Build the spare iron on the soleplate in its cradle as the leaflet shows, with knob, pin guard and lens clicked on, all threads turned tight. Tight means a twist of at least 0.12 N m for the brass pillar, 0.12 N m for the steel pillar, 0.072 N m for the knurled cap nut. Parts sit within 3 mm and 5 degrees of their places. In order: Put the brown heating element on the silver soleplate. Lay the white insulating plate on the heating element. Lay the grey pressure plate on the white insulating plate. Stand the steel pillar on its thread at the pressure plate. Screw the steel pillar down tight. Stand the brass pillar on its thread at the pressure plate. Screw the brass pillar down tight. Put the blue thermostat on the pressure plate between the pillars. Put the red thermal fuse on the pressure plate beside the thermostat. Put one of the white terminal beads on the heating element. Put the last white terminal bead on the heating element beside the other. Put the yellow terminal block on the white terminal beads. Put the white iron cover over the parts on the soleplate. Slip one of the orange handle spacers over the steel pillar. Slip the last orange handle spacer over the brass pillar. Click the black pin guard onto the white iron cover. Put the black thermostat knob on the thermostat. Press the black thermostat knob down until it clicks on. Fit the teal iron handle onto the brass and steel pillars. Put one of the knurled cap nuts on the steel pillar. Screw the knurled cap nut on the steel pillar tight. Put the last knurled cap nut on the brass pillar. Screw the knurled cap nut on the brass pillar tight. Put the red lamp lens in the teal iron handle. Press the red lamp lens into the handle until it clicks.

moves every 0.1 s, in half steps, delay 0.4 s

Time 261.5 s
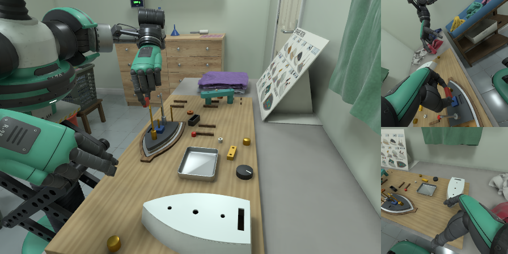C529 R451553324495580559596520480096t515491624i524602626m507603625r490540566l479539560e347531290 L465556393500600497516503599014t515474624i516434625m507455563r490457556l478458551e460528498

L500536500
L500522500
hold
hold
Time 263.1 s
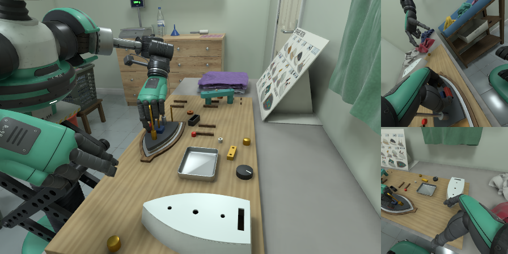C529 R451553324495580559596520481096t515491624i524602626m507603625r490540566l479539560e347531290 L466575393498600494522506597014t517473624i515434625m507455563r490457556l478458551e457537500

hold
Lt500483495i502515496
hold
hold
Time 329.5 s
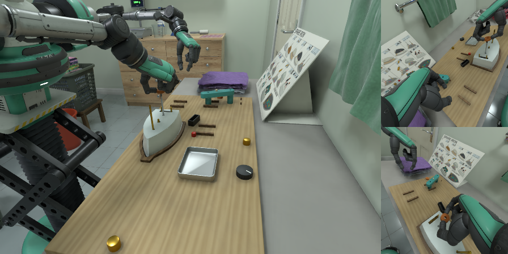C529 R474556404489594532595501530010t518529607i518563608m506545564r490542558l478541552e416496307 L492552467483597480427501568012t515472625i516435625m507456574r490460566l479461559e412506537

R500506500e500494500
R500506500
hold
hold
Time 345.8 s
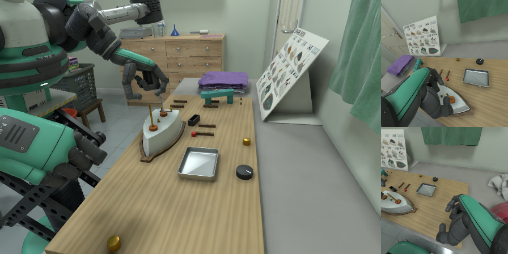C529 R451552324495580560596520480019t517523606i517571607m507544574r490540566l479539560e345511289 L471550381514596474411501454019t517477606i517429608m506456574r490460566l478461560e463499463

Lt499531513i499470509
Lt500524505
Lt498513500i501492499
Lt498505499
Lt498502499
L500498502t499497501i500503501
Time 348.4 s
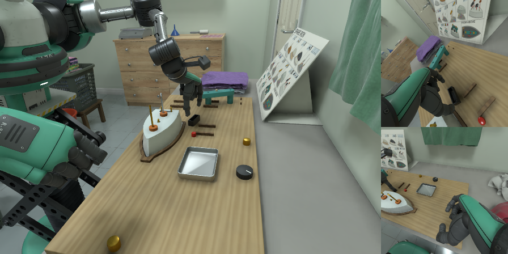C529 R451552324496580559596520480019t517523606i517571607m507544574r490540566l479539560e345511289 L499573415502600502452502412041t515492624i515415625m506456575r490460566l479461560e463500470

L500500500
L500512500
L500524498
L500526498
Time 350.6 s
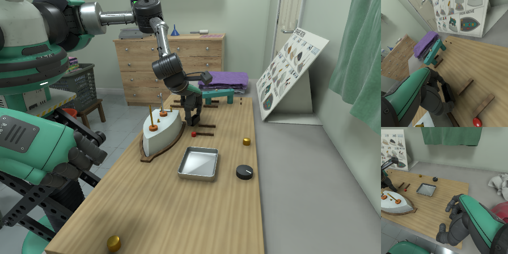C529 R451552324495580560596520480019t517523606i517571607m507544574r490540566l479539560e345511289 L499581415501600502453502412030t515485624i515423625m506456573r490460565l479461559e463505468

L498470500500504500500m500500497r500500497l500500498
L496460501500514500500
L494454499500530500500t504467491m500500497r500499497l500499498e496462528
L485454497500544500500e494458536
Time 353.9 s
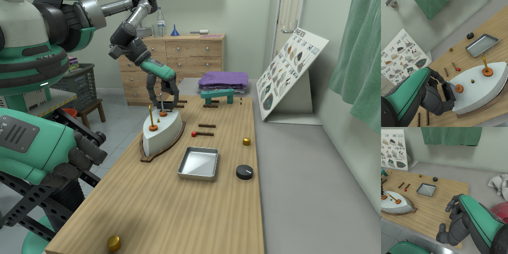C529 R451552324495580560596520480019t517523606i517571607m507544574r490540566l479539560e345511289 L477565411502600500402502518030t517484624i516424625m506455562r490457555l478458551e455491497

hold
hold
hold
hold
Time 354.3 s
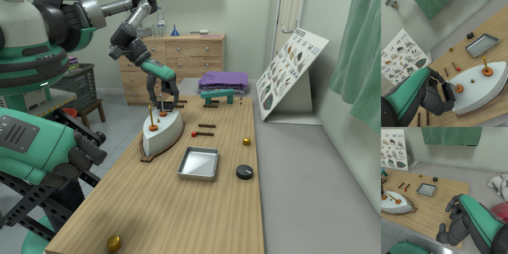C529 R451552324495580560596520480019t517523606i517571607m507544574r490540566l479539560e345511289 L477565411503600500402502518030t516484624i516424625m506455562r490457555l478458551e455492497

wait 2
L500506500500502500500t503463488i504537487
L500510500t504457484i505542483
L500510500500502500500t504456484i503543482
L498510500500504500500t507456484i500544481
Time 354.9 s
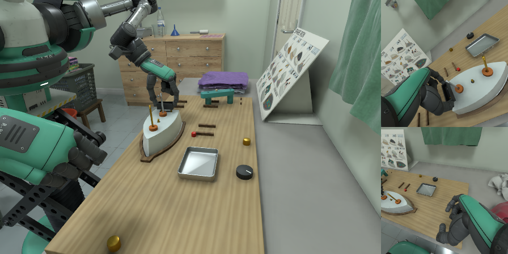C529 R451552324495580560596520480019t517523606i517571607m507544574r490540566l479539560e345511289 L477565411503600500402502518030t516484624i516424625m506455562r490457555l478458551e455492497

L500508500i505544482
L500508500
L500512500
L498514502
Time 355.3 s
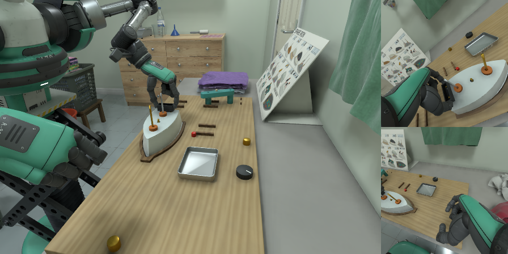C529 R451552324495580559596520480019t517523606i517571607m507544574r490540566l479539560e345511289 L477567411502600500402502520029t515483624i516423625m506455562r490457555l478458551e455492497

L498518502
L500520502
L500520502t502457484
hold
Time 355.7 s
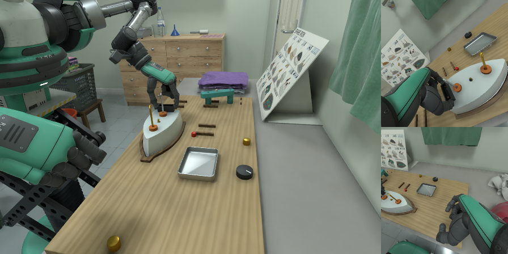C529 R451552324496580559596520480019t517523606i517571607m507544574r490540566l479539560e345511289 L477568410503600500402503521029t517483624i514423625m506455562r490457555l478458551e456493497

hold
L500522502
L500524502
L500526502
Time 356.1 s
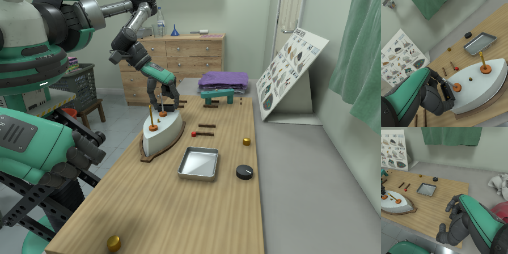C529 R450552324496580559596520480019t517523606i517571607m507544574r490540566l479539560e345511289 L477568410503600500402503521029t517483624i514423625m506455562r490457555l478458551e456494497

L501526504
L501526504
hold
hold
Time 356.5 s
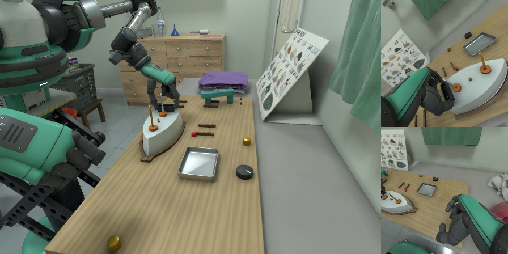C529 R450552324496580559596520480019t517523606i517571607m507544574r490540566l479539560e345511289 L477568410504600500402504521029t516482624i513423624m506455562r490457555l478458551e456494497

Rt500500501i499501502
Rt501495509i498507511
Rt501483516i498521517
Rt501471516i499528514
Rt499471508i501522506
Rt498482501i501514499
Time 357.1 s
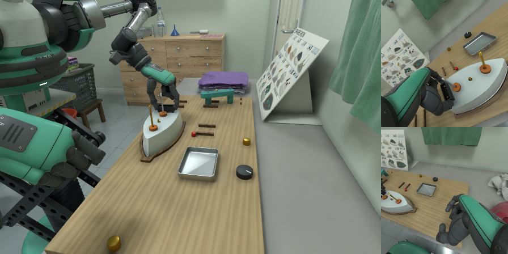C529 R450552324496580559596520480020t517523607i516572609m507544574r490540566l479539560e345511289 L477568410503600500402503521029t516482624i513422624m506455562r490457555l478458551e456494497

Rt497491498
hold
hold
R506502501t500502501i500497501 Lt503460486i507543485
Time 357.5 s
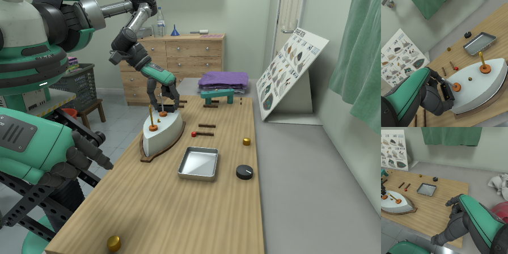C529 R450552324496580559596520480060t518497625i515600625m507544574r490540566l479539560e345511289 L477568410503600500402503521029t516482624i513422624m506455562r490457555l478458551e456494497

R520506506496504501500t500511502i499489502 L501518504t501479496i503522496
R538512512494512499500t500517502i499483502 L501510504t500501500i499500500
R553516517490518500500i500486501 L500506502i498499500e500494498
R562518519488522501500t500509500i500490500 L500502502t500501500i500499500
R567520524484526502500t500508499i500491499 L500496500t499501500i500499500
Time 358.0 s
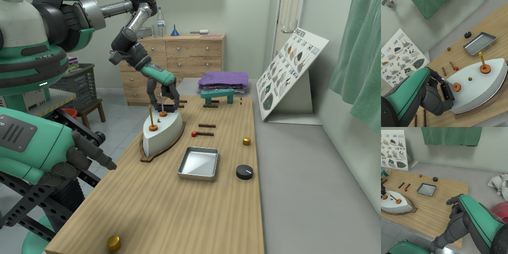C529 R450552324496580559596520480072t515488623i515605624m507544574r490540566l479539560e345511289 L477568410503600500402503521029t516482624i514422625m506455562r490457555l478458551e456494497

R572522527482530502500t500510499i500491499 L498492500t500502500i500497500
R574522529480532500500t500504500i500496500 L500476500t499509500i501493500m500501505r500501502l500501501
R574522527480534502500t501521497i502480497m500500498r500500498l500500498 L501462504t499507500i501493500m500501506r500502506l501502505
R572522527480534504500t500502500i500498500m499500500r501500500l500500499 L504452518498506500500t499504500i501497500m500500506r500502505l500502504
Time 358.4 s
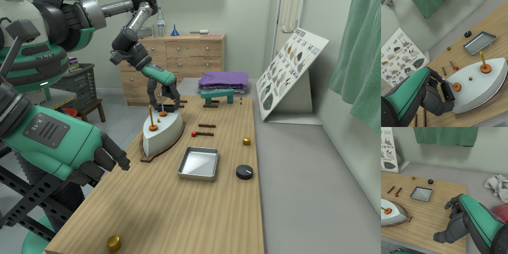C529 R459555327501583555594519470047t515504625i515589626m507544574r490540566l479539560e354508287 L477568411502600500402502521032t517484624i513420625m506455562r490457555l478458551e456493497

R572522527480532504500t501512498i501487498m500500499r500500499 L510450535495512503500i501501500m500500506r500502507l501502506
R570520527481532506500t500493501i499509501m500500501r500500501l500500501e617480539 L516464564491520504500t500499500i501504500m500501505
R570520527481534508500e618480551 L524482589489524505500t500499500m500501504r500501504l501501504
R570520527481534508500 L527490603487526505500m500501503r500500502
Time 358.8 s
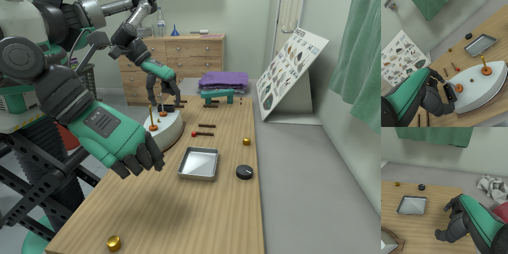C529 R477561332511591541583514446031t515514624i515577625m507544574r490540566l479539560e375504287 L477564411503600500402502521041t516491624i514414625m506456566r490458558l478459552e455491498

R570522527484532510500 L527492603487528507500
R574522527484532510500 L529490602487530507500m500500501r500500501
R573524525484532512500 L529492602487530507500
R574524527487532513500 L529492600490528508500
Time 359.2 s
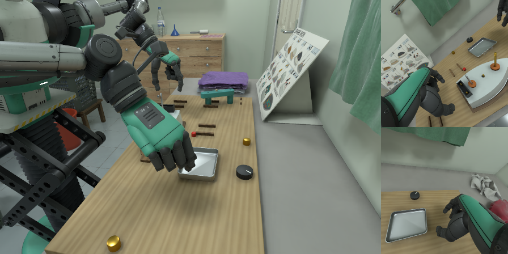C529 R492565337514596525567509426027t515518624i515575625m506544574r490540566l479539559e400500295 L480556423500600494406502533040t515491624i515416625m506456573r490460564l479461558e442493518

R576524526488530511500 L527492594492526508500
R569524524488526511500 L522494581493522506500
R560522519490522510500 L517494566495518505500
R547516516494516508500 L513496548497512505500
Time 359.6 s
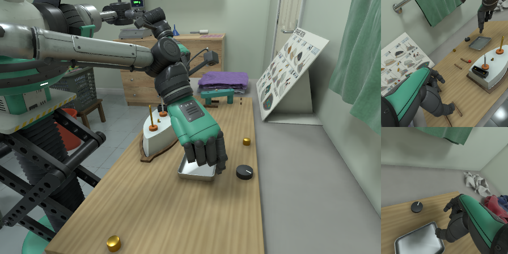C529 R508571342511599510547504412031t515515624i515578625m506544574r490540566l479539560e422501312 L486554445492599485415501552039t515490624i515416625m506457574r490460566l479461559e420504534

R533512511497510503500 L510496535498508502500
R517506504498506500500 L504498520
R506502499498502500500 L499498506500502500500
hold
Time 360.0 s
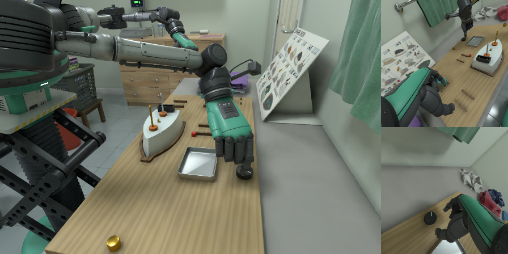C529 R522575347503600500528499404031t515515624i515579625m506544574r490540566l479539560e436508339 L491552462485597481424501565039t515490624i515416625m506457574r490460566l479461559e412508537

L500500498
hold
hold
hold
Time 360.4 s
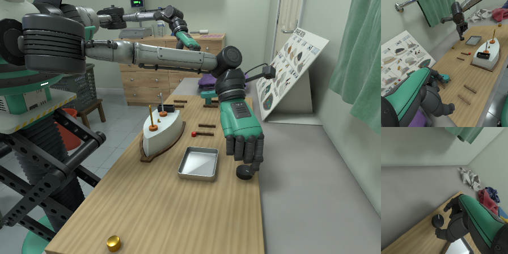C529 R527577349501600498522498403031t515515624i515579625m506544574r490540566l479539560e439513353 L492552467483597481426501568039t515490624i515416625m506457574r490460566l479461559e412508537

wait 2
R498514500
R498526500500502500500e499526513
R498528500 L500502500
R498522498500502502500
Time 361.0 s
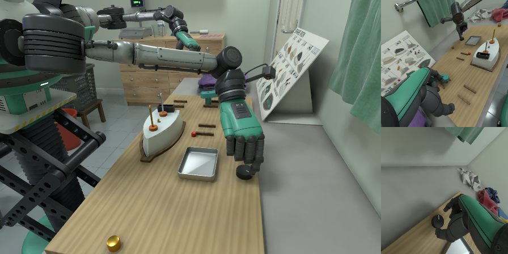C529 R527577349501600498523497403031t515515624i515579625m506544574r490540566l479539560e439513353 L492552467483597481426501568039t515490624i515416625m506457574r490460566l479461559e412508537

R498512500
hold
hold
hold
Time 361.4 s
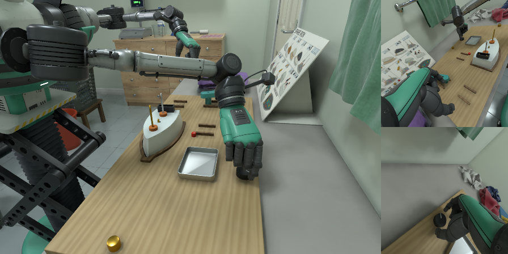C529 R527581349501600498522498402031t515515624i515579625m506544574r490540566l479539560e438517355 L492552467483597481427501568039t515490624i515416625m506457574r490460566l479461559e412508537

Rt500506500i500495500
R502498500500500498500
hold
Rt500504500i500496500
Rt500504500i500496500
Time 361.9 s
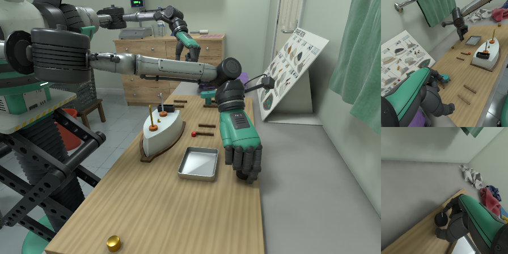C529 R527582349500600498522498402031t515515624i515578625m506544574r490540566l479539560e438518357 L492552467483597481427501568039t515490624i515416625m506457574r490460566l479461559e412508537

Rt500504500i500496500
Rt499500500i501500500
Rt500506499i501494499m500500499r500500499l500500499
R500496500t501513497i502488497m500500497r500500497l501500497
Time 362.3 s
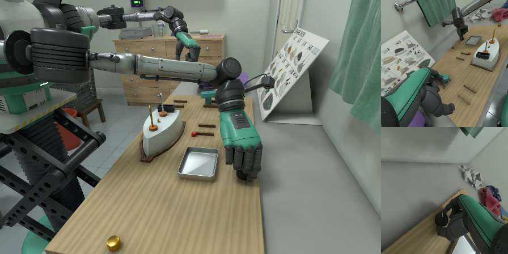C529 R527582349501600498522498402022t515521624i515573625m506544574r490540566l479539560e438518356 L492552467483597481427501568039t515490624i515416625m506457574r490460566l479461559e412508537

R500490500t502517495i502483496e499502496
R498476500t502516496m500500497r500500497e501496485
R498462500500502500500t501516496i501484496m500500497r500500497l501500497e500484484
R495444503500508500500m500500497e503472487
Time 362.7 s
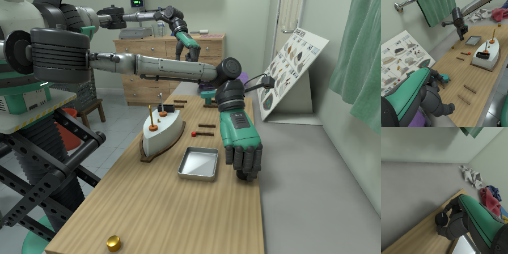C529 R527582349501600498522498402020t515523624i516572625m506544574r490540565l478539559e438518356 L492552467483597481426501568039t515490624i515416625m506457574r490460566l479461559e412508537

R484436512500516500500m500500497r500500497
R464436531500522500500m500500497r500500497l500500498
R445446547500528502500
R431456557500532502500m500500497r500501497l500501498
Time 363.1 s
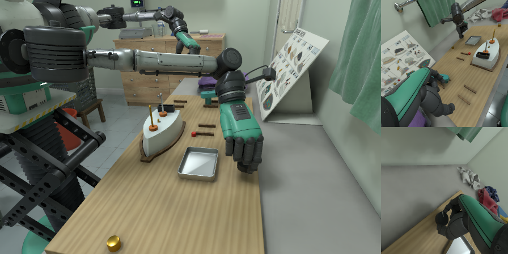C529 R527576349501600498520498402017t515525624i515570625m506544570r490540562l479539556e438516354 L492552467483597481427501568039t515490624i515416625m506457574r490460566l479461559e412508537

R424464562500534502500
R424468562500536502500e498482492
R426468564500536502500m500501498r499501499l500501499e499454506
R426468564500536502500e497430515
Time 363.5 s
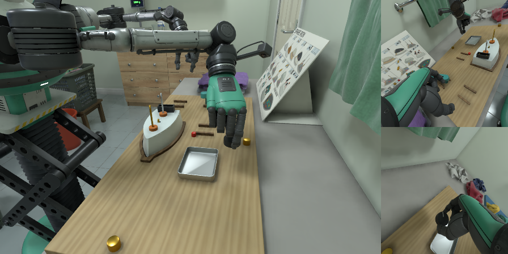C529 R518564356501600498503498400017t515525624i515570625m506544566r491540559l479539553e439510349 L492552467483597481427501568039t515490624i515416625m506457574r490460566l479461559e412508537

R424466562500538502500e494426520 L498498500
R424468562500538502500r500502499l500501499e493436524
R424468564501536504500e489442525
R424470562503536503500e491448523
